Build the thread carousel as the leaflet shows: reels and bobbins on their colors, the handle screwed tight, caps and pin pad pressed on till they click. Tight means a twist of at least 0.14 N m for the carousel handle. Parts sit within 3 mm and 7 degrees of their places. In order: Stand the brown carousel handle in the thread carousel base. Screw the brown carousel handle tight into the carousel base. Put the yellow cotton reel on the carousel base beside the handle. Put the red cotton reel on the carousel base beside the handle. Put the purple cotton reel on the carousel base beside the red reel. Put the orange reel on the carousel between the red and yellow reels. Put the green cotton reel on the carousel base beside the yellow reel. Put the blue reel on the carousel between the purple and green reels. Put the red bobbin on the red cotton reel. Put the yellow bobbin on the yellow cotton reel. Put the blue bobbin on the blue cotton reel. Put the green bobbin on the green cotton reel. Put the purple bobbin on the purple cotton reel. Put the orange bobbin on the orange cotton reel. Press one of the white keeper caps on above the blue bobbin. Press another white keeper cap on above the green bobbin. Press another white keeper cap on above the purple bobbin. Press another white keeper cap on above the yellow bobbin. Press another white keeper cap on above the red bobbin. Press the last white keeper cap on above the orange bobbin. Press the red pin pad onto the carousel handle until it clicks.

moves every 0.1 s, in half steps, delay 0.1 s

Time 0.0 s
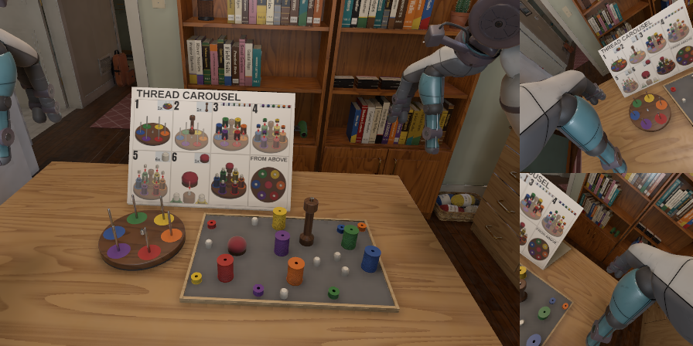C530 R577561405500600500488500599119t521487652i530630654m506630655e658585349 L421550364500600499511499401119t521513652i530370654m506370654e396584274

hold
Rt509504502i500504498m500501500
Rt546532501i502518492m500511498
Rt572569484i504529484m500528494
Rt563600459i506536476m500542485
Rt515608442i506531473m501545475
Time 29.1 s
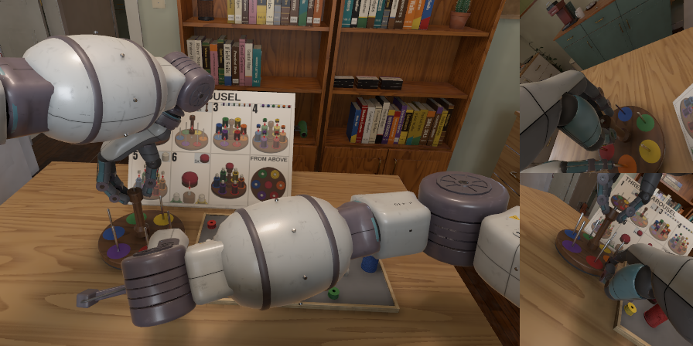C530 R464629369496596528490472595000t544596617i540636650m508550580e580576357 L440598398500600500593500536022t522463653i533422654m509421654e418527306

Ri499492502 L499502499500600500500
L497502497500616500500t501487497m500507498
L497504497501618499500t501485496i499506498e419550397
L497502497501618499500t500483496i499506498m500508498
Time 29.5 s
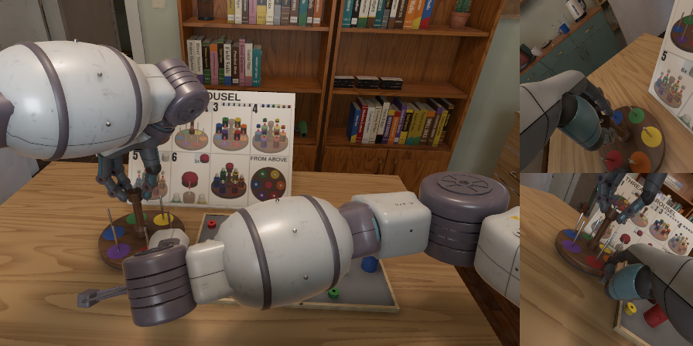C530 R464629369496596528489472595000t544596617i540636649m508550580e580577357 L440598398499600499595500468021t523463653i533423654m508421654e405530290

L496502499501614499500
Ri499491503 L496502499503608497500e450536407
L494502500503600497500t499484495
L494502500503590497500
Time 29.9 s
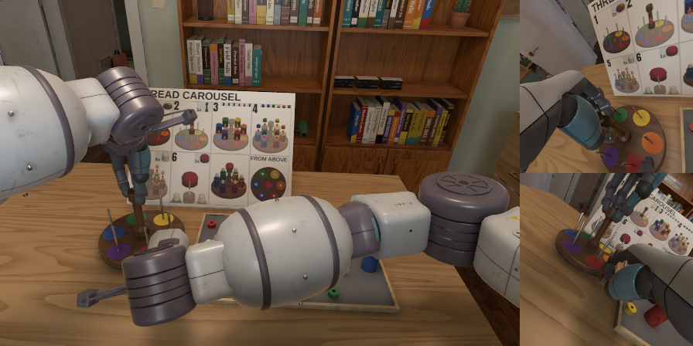C530 R464629369496596528489472595000t544596617i540636649m508550580e580577357 L440598398499600499545500411020t523463653i533423654m508422655e394538272

L494504500501580496500
L493504502500576497500e488518472
Ri499491504 L494502503500574497500
L494502503500574497500
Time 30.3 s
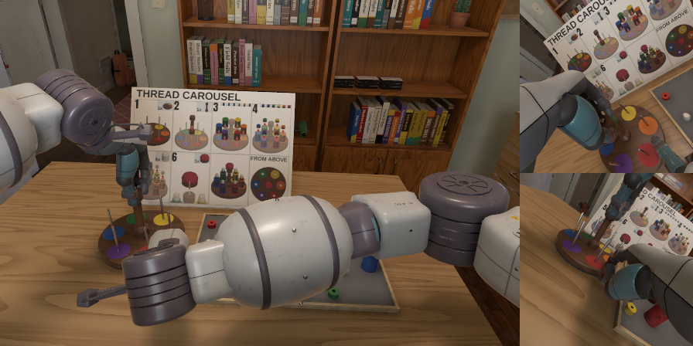C530 R464629369496596528490472595000t544596617i540636649m508550580e580577357 L440598397498600500489500401020t523463653i534422654m508422655e392542267

L494502503500574497500
L494502503500554497500e502524516
Ri499492503 L496502504500526497500t497486496m500507497
Lt499494498i500503499m500503499
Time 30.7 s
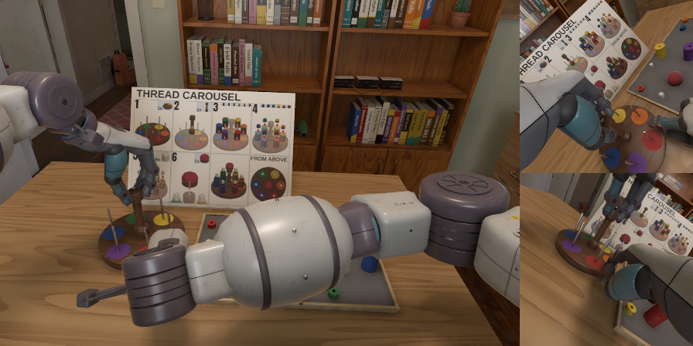C530 R464629369496596528490472595000t544596617i540636650m508550580e580577357 L440598397499600501449500414020t523463653i534422654m508422655e392546268

L497500503t499500500i500499500m500499500
Ri499493502 L497500503499498499500t500501500
L497500503499496499500m500499500
L497502503499476499500t500501500i500499500m500499500
